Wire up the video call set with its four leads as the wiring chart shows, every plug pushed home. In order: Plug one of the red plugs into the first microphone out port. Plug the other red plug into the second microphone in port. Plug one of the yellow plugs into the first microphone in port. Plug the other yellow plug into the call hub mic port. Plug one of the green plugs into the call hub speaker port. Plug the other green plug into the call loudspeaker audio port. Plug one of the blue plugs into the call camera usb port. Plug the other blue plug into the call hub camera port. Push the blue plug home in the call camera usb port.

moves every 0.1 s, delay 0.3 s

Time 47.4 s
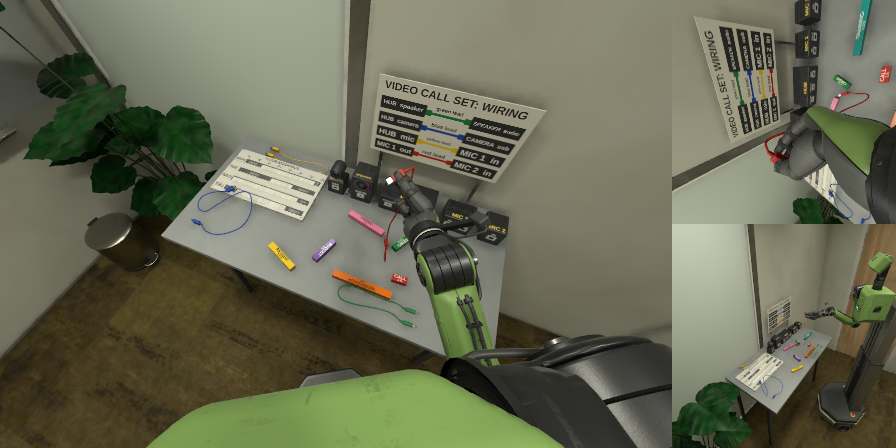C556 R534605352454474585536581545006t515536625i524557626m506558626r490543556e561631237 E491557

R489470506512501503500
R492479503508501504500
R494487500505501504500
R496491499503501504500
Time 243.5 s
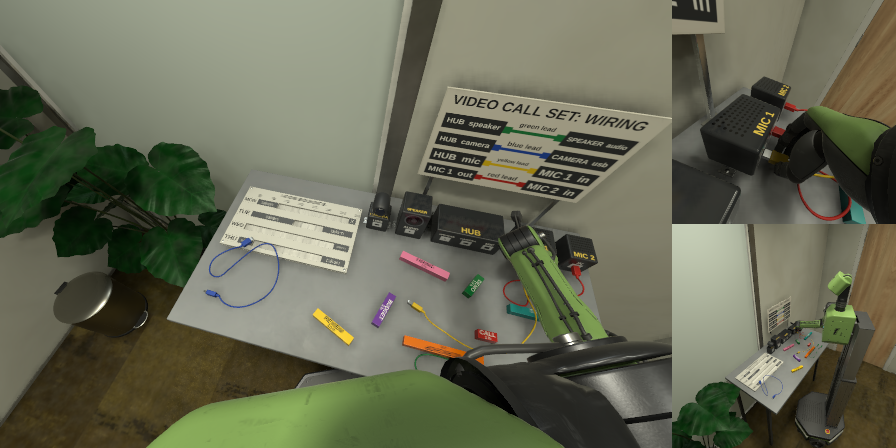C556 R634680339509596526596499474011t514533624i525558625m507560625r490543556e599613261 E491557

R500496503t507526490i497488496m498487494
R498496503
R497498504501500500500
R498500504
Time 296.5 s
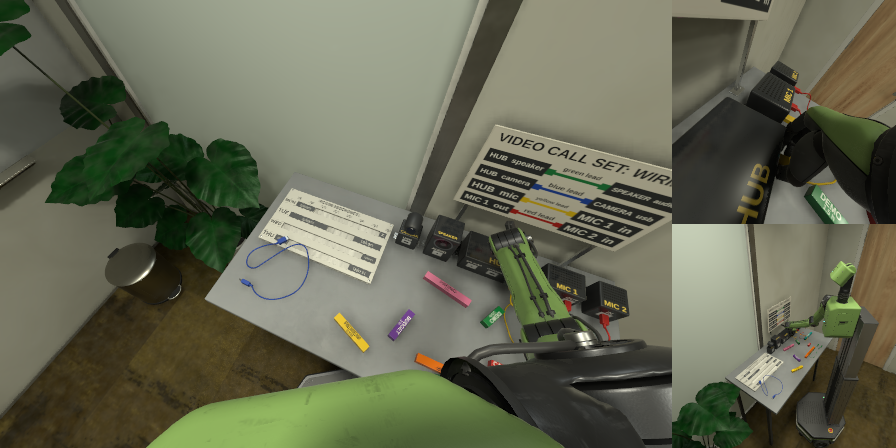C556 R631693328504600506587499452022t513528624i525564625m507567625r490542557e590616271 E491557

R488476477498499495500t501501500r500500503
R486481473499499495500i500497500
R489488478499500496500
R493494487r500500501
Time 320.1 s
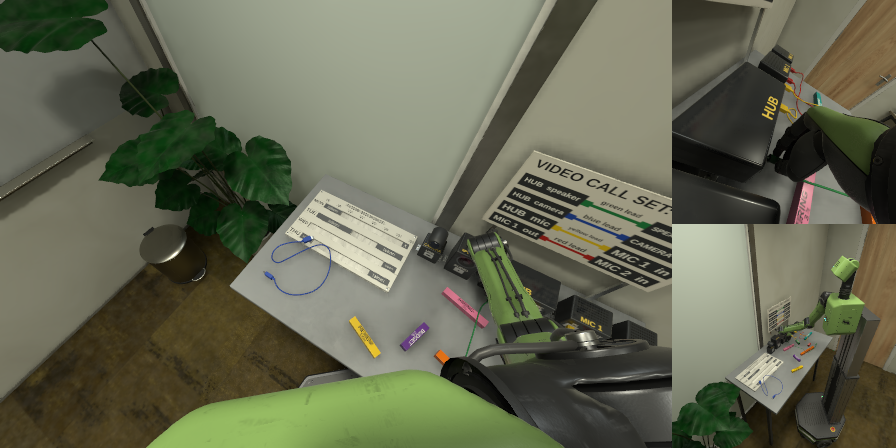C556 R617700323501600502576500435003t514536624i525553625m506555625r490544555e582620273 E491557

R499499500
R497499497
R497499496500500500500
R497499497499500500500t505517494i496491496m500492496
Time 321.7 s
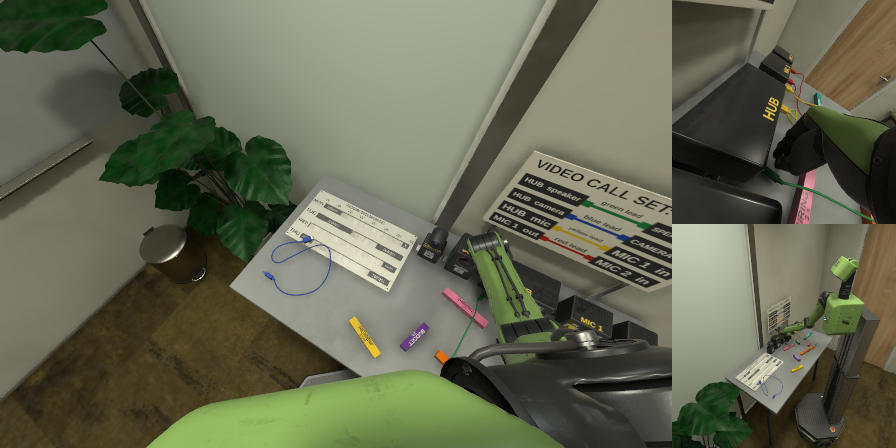C556 R617699323501600501576500436000t516541625i524551626m506550625r490541566e582620272 E491557

R490486500498496501500t500501499i499500500m500502500r500500499
R479470499496490502500t500493500i500508501m500510501r500500501
R472462498496487502500t499487501i501510500m500516501r500500503
R468462496498485503500t499486501i501514501m500515501r500500503
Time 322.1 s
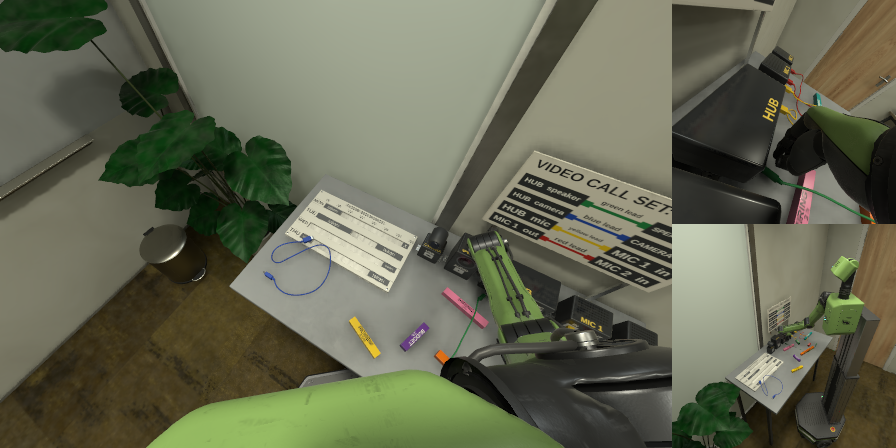C556 R615697323500600500578500437000t516542624i524551626m506549625r490541562e583621271 E491557

R466466496501484504500i500510499m500509500
R466470496502483504500
R467473497504484505500
R467475497505484505500i500501500
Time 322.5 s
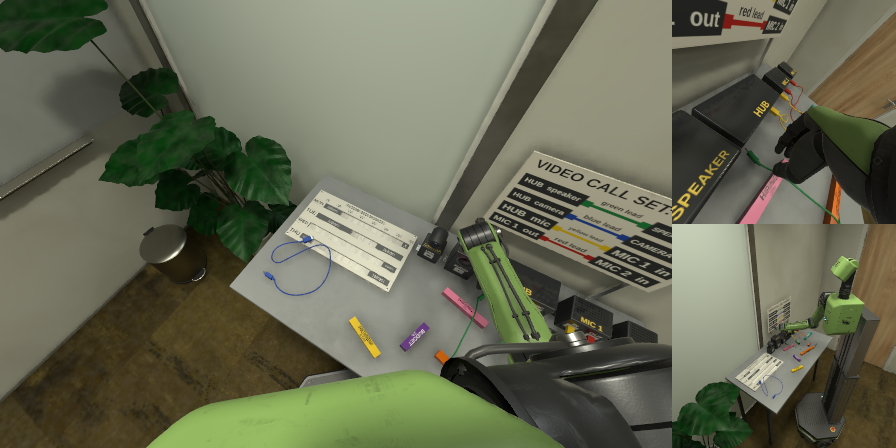C556 R602681321497600498590502456021t515529625i524564626m506566625r490541566e585622260 E491557

R467476497505484505500
R468478497505485505500
R478487498503490504500
R491496499
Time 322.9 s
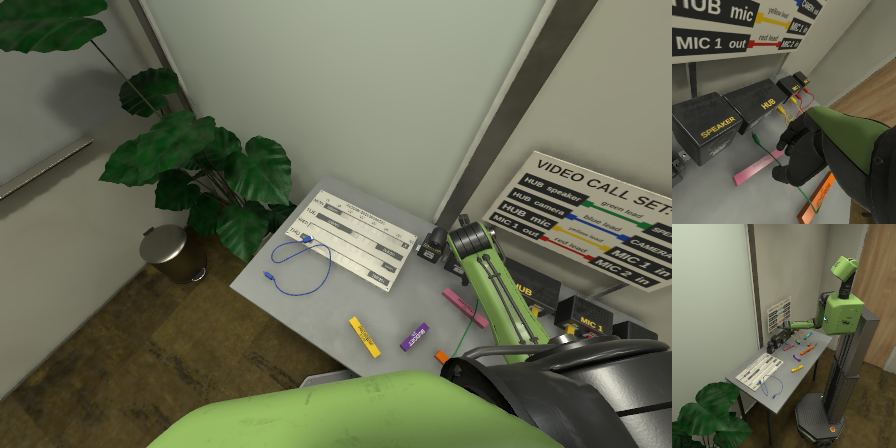C556 R588669320490599503597511479024t515527625i524566625m506566625r490541566e586623251 E491557

hold
hold
hold
hold
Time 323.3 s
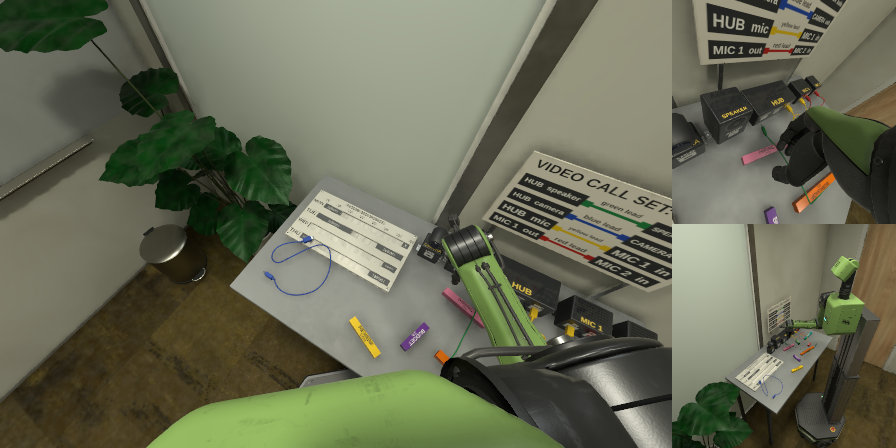C556 R582666319486599505598514488024t515527625i524566625m506566625r490541566e585623249 E491557

B500500492
B500500476
B500500458
R501500499 B500500445
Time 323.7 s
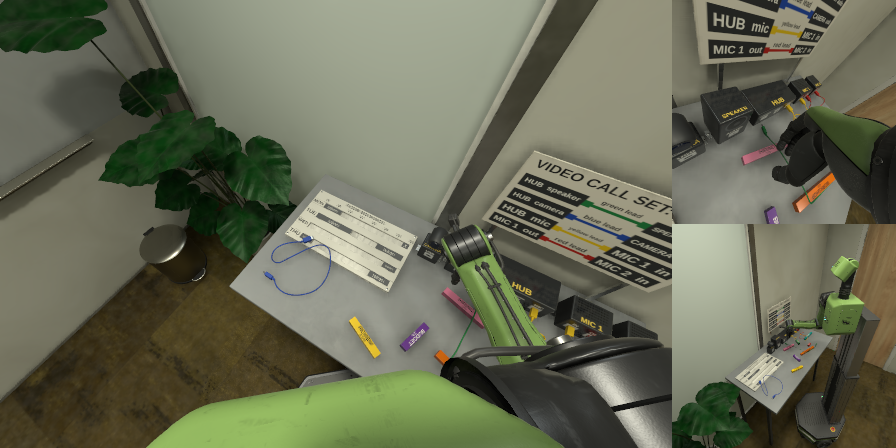C556 R582666319486599505598514488024t515527625i524566625m506566625r490541566e585623249 E491557

B500500439
B500500441
B500500451
B500500467
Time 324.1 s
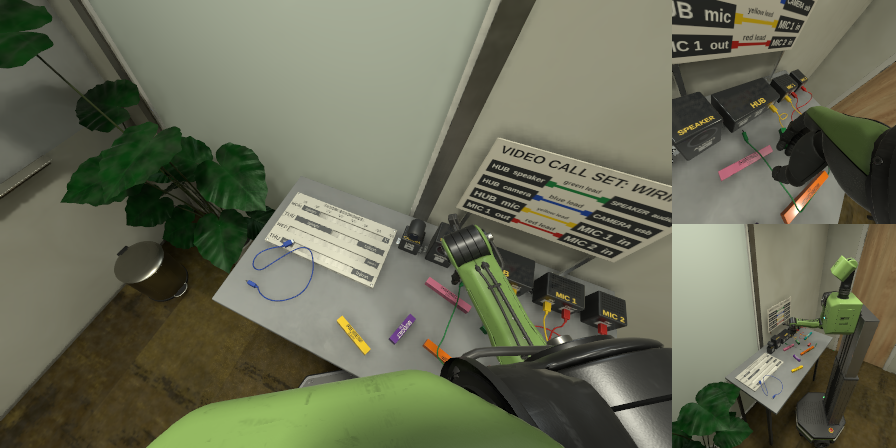C556 R582666319486599505598514488024t515527625i524566625m506566625r490541566e585623249 E491557

B500500486
hold
hold
hold
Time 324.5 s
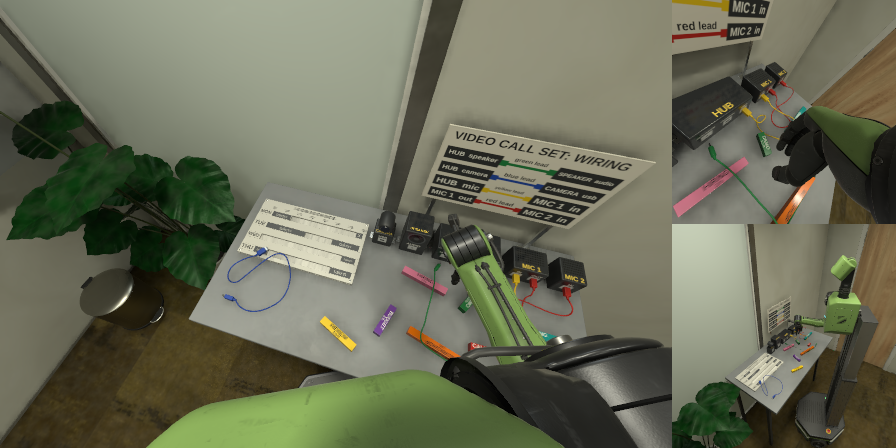C556 R582666319486599505598514488024t515527625i524566625m506566625r490541566e585623249 E491557

R500499500
hold
hold
hold
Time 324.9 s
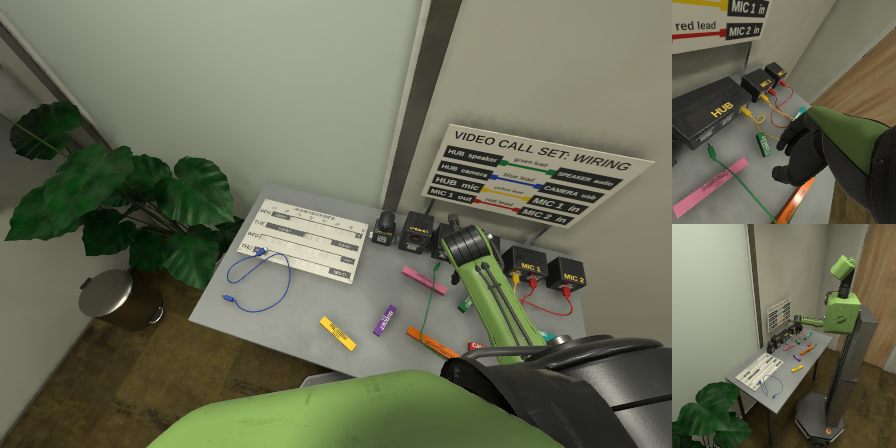C556 R582666319486599505598514488024t515527625i524566625m506566625r490541566e585623249 E491557

R500502500
R500508500e500508500
R500516500e500517500
R499522500e499522500
R499526500e499523499
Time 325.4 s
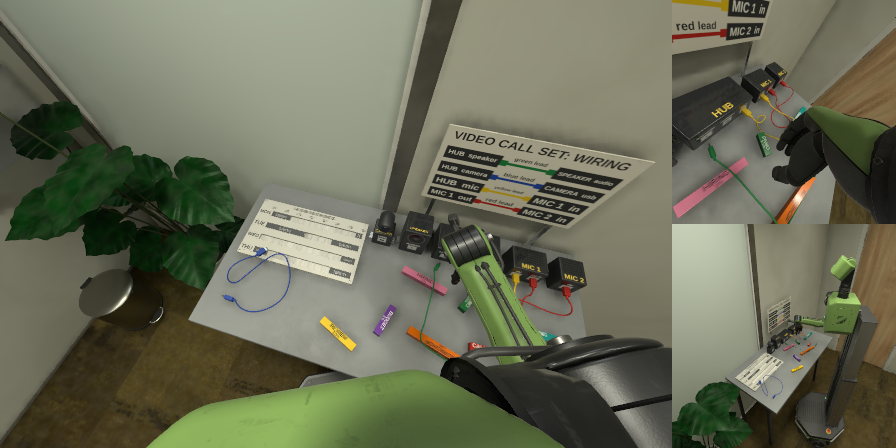C556 R583666319486599505598514488024t515527625i524566625m506566625r490541566e585623249 E491557

R500526500e499523499
R500524500e500522500
R499522500e500522500
R499520500e500522500
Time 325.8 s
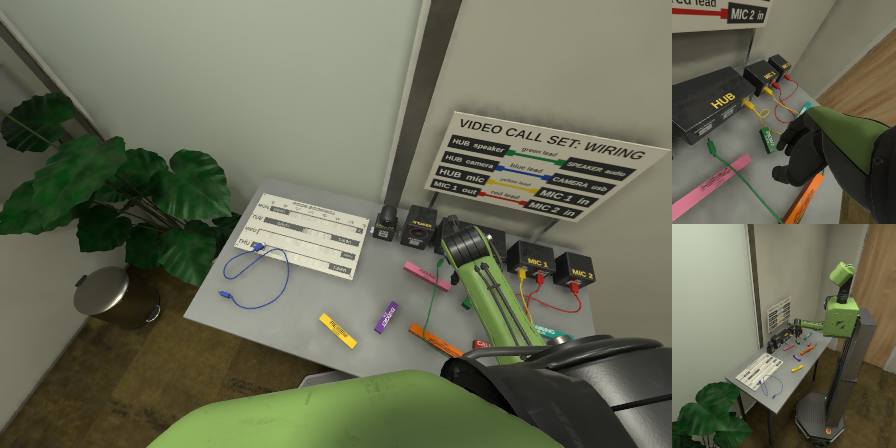C556 R582667319486599505598515488024t515527625i524566625m506566625r490541566e585623249 E491557

R499514500e501520501
R500506500e501511501
hold
R500500500
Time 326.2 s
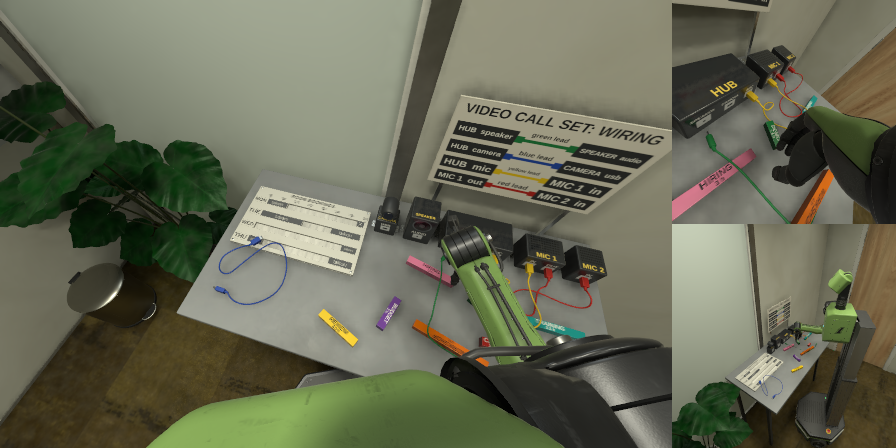C556 R582666319486599505598515488024t515527625i524566625m506566625r490541566e585623249 E491557

hold
hold
hold
hold
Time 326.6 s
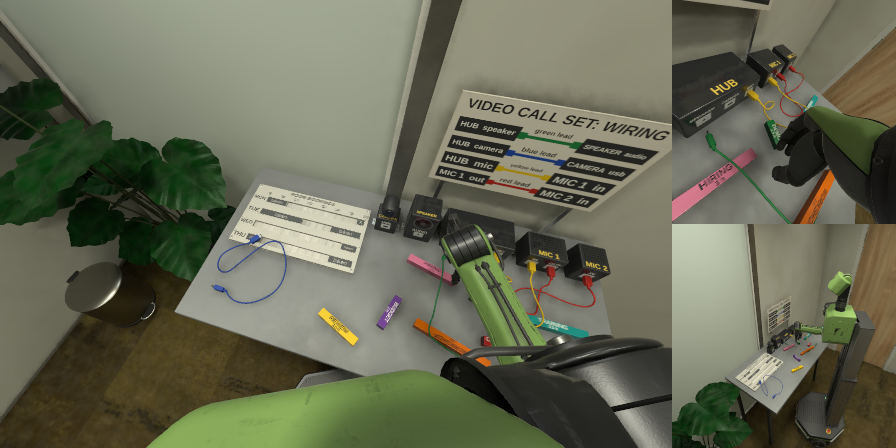C556 R582666319486599505598514488024t515527625i524566625m506566625r490541566e585623249 E491557

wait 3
R500507520499505502500
R500514540497510504500
R500517547494513504500
R501517542493514504500
R501516532492514504500
